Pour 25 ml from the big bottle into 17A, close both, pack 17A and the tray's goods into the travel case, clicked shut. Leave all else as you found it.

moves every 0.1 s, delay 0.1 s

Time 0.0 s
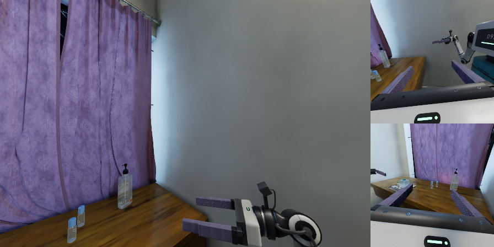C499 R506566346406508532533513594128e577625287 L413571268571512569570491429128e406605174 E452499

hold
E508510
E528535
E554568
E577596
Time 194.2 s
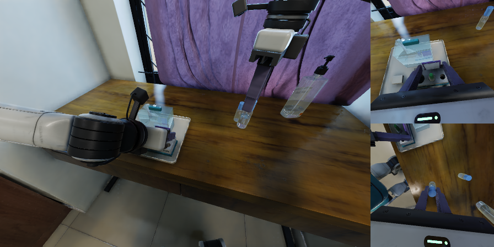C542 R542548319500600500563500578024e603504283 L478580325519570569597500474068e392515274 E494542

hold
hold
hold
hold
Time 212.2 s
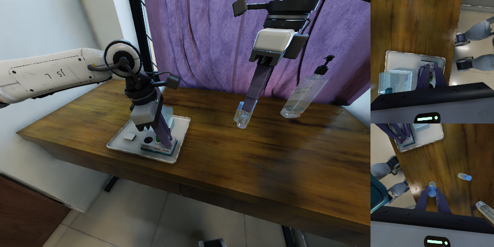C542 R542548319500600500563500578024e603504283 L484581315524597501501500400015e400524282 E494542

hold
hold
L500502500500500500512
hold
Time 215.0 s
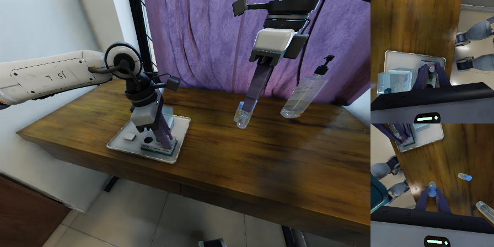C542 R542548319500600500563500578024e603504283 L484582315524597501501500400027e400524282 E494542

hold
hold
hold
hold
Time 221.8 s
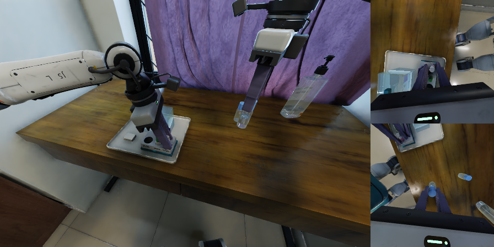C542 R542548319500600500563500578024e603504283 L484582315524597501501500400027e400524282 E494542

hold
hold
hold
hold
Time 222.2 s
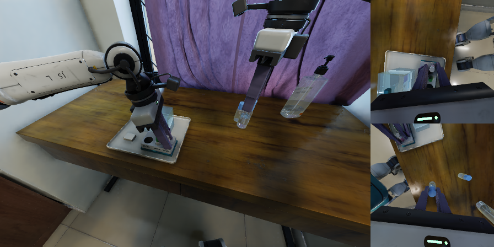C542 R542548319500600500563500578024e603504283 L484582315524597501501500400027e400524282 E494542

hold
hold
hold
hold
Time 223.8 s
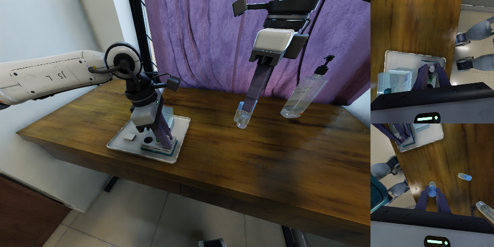C542 R542548319500600500563500578024e603504283 L484582315524597501501500400027e400524282 E494542

hold
hold
hold
hold
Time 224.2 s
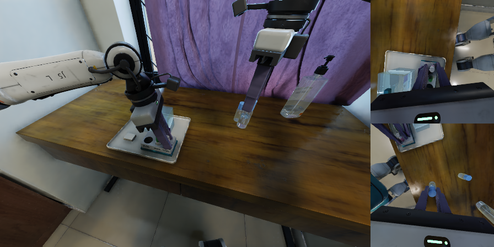C542 R542548319500600500563500578024e603504283 L484582315524597501501500400027e400524282 E494542

hold
hold
hold
hold
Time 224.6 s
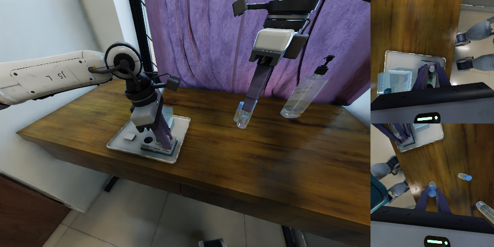C542 R542548319500600500563500578024e603504283 L484582315524597501501500400027e400524282 E494542

hold
hold
hold
hold
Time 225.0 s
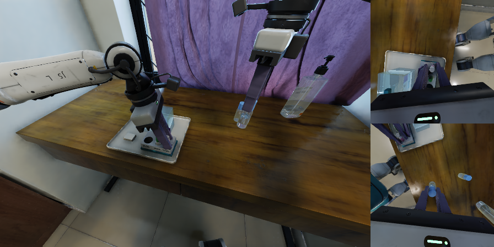C542 R542548319500600500563500578024e603504283 L484582315524597501501500400027e400524282 E494542

L500496500
L499491500
L498483500
L496475500500500500503
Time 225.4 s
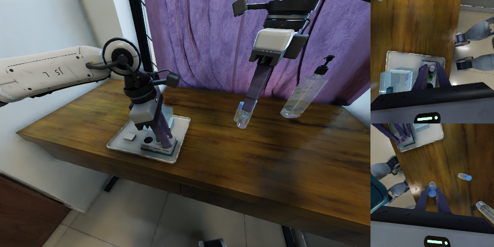C542 R542548319500600500563500578024e603504283 L483579315524597501501500400027e400523282 E494542

L493468500499499499500
L489464500500497498509
L481467499500492495500
L472473498501487491506
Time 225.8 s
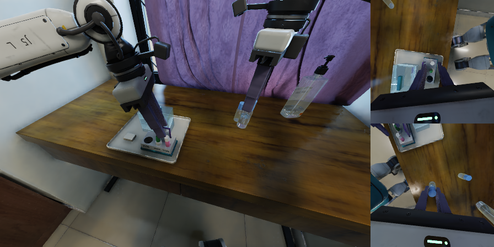C542 R542548319500600500563500578024e603504282 L479564315527596502505500400036e398518280 E494542

R494500500500499500500 L462480499502482488500e454504463
R487500500500497500500 L456485499503478486505
R475500500500495500500 L453487499504477485500
R464500500500492500500 L451489499506477485506
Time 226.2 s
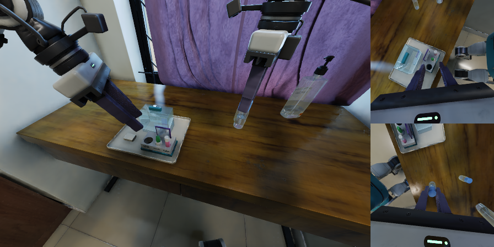C542 R538549319500600500560500580024e601504284 L462556314543589516534501406047e379520264 E494542

R456501501500490500500 L450488500508477486500
R451501501500489500500 L449487501508477487506
R448501501500489500500 L448487501509476488500
R448501501500489501500 L448488501511477489500
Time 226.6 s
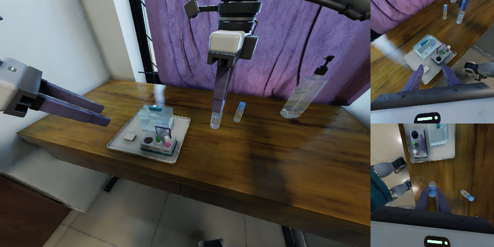C542 R517549320501600500547500588024e587501291 L440551314550575543566500424059e363529235 E494542

R448501501501488501500e455494509 L452488501511479491500
R448500501501488501500 L459490500509482493500
R449500501501489500500 L471493500507488495500
R449501502500489500500 L483496500504493497500
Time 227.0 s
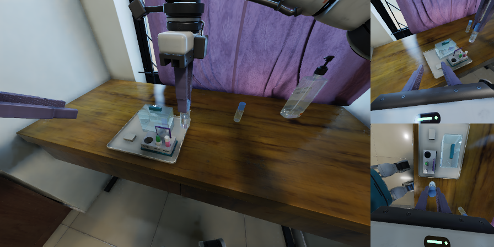C542 R494549320500600500530500595024e566499296 L420546314542560568585500448059e361535209 E494542

R449502502500489501500 L492498500502496499500
R451504501501489501500
R458508501501491501500
R467512501501493501500
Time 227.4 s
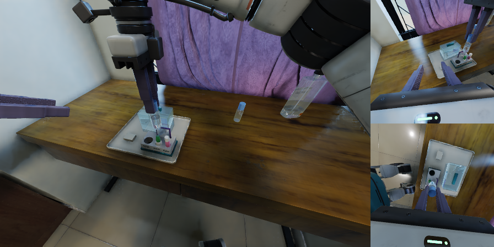C542 R472551320500600499514500599024e542500295 L417545314539557572588500452059e361536203 E494542

R480518501501495500500
R491523500
R497523500500499501500
R500521501
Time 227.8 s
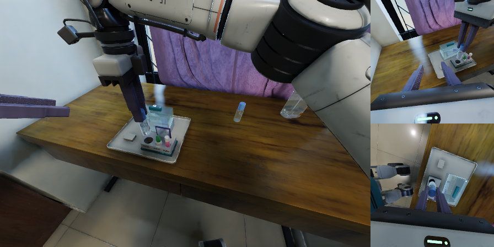C542 R464559320501600500508500600024e533505295 L417545314539557572588500452059e361536203 E494542

R500515501
R500508500
R500503500
hold
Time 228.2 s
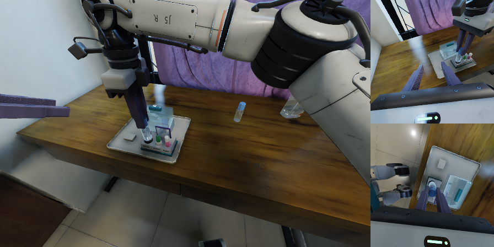C542 R464565321500600500508500600024e535508297 L417545314539557572588500452059e361536203 E494542

hold
hold
hold
hold
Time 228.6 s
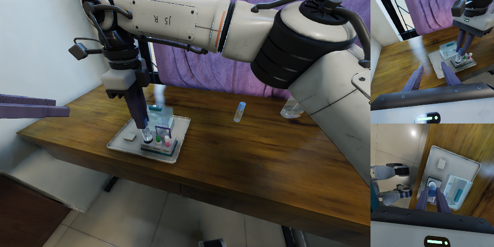C542 R464565321500600500508500600024e535508297 L417545314539557572588500452059e361536203 E494542

hold
hold
hold
hold
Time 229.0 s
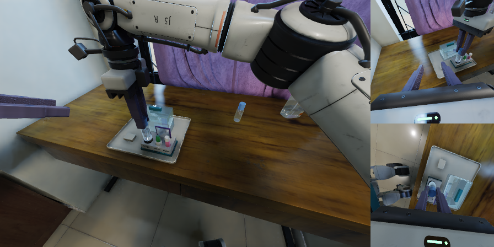C542 R464565321500600500508500600024e535508297 L417545314539557572588500452059e361536203 E494542

hold
hold
hold
hold
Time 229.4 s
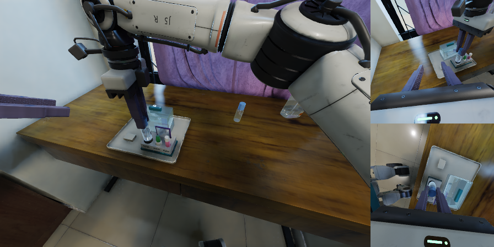C542 R464565321500600500508500600024e535508297 L417545314539557572588500452059e361536203 E494542

hold
hold
hold
hold
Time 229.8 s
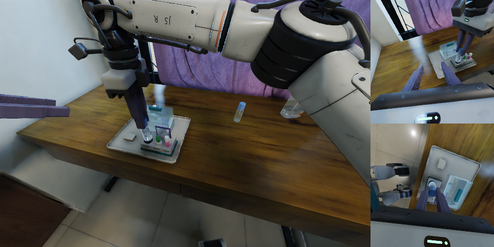C542 R464565321500600500508500600024e535508297 L417545314539557572588500452059e361536203 E494542

hold
hold
R501500499
R501501498
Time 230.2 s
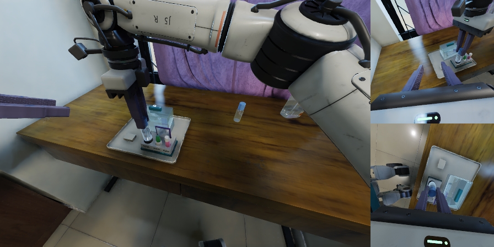C542 R464565321500600500508500600024e535508297 L417545314539557572588500452059e361536203 E494542

R500503498
R500505499
R500506500
R500506500
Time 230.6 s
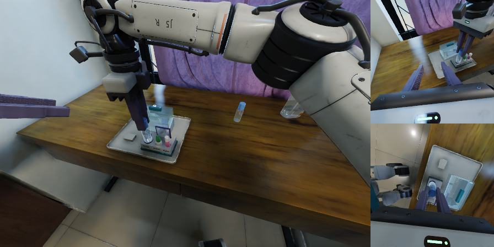C542 R464567320500600500508500600024e535508297 L417545314539557572588500452059e361536203 E494542

R500505500
R500505500
R500506500
R500506501
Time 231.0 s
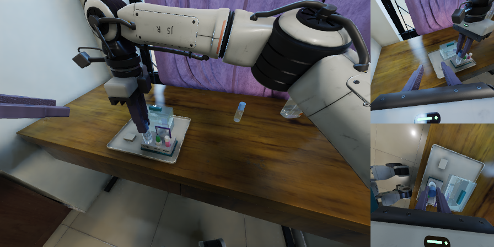C542 R464569320500600500508500600024e536510298 L417545314539557572588500452059e361536203 E494542

R500505500
R500505500
R500505500
R500506500
